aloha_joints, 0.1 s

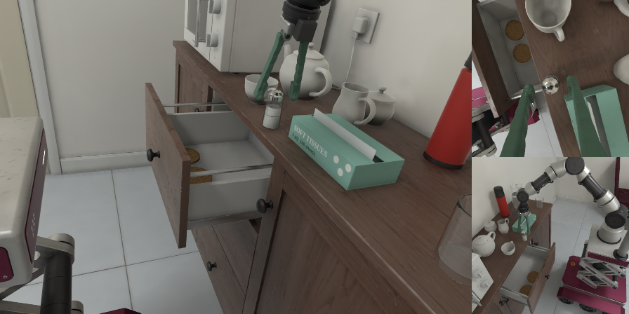R joints 7 44 34 86 -15 50 -58, 611 189 884, 1 21 -98, 100 -9 0, 64. Torso joints 116. Camera 242 -422 1117, 37 78 -50, 92 -37 12
[0.126, 0.772, 0.585, 1.501, -0.270, 0.881, -1.020, 0.67, 0.116]

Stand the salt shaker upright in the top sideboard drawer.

[0.115, 0.792, 0.574, 1.506, -0.278, 0.852, -1.015, 0.67, 0.117]
